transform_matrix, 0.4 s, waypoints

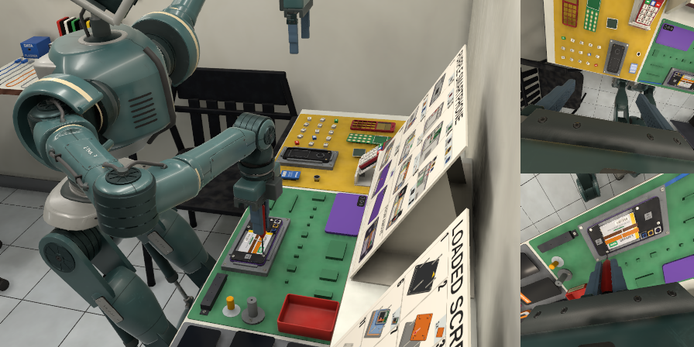R 393 -138 99, -1 0 -100, 17 99 0, 14. L 365 338 321, 0 0 -100, 0 -100 0, 110. Base. Camera 698 -992 759, -28 81 -51, 95 29 -7
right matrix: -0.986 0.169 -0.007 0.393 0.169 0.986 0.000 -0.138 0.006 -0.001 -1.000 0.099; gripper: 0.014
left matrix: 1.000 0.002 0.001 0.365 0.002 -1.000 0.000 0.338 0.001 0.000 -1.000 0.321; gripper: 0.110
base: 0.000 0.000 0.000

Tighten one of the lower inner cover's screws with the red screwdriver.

right matrix: -0.736 -0.677 -0.007 0.393 -0.677 0.736 0.001 -0.138 0.004 0.005 -1.000 0.099; gripper: 0.000
left matrix: 1.000 0.001 0.001 0.365 0.001 -1.000 0.000 0.337 0.001 0.000 -1.000 0.320
